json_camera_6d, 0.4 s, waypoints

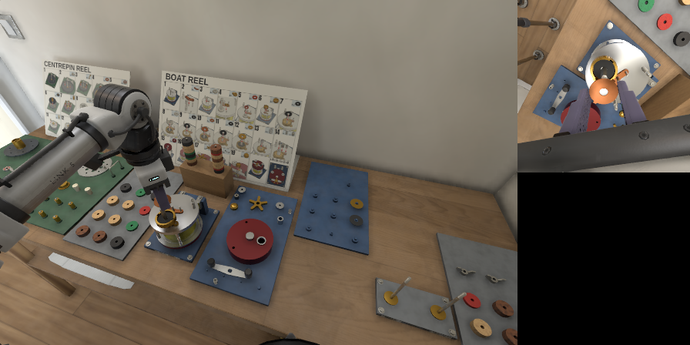R -219 57 556, 1 73 68, -53 -57 62, 37. Base. Head 18 43. Camera 603, 0 -73 -68
{"arm": {"position": [-0.219, 0.057, 0.556], "rotation": [-0.848, 0.363, -0.385, -0.529, -0.574, 0.624], "gripper": 0.037}, "base": [0.000, 0.000, 0.000], "head": [0.315, 0.749]}

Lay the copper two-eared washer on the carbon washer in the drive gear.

{"arm": {"position": [-0.227, 0.065, 0.559], "rotation": [-0.849, 0.360, -0.387, -0.528, -0.575, 0.624], "gripper": 0.033}, "base": [0.000, 0.000, 0.000], "head": [0.313, 0.750]}
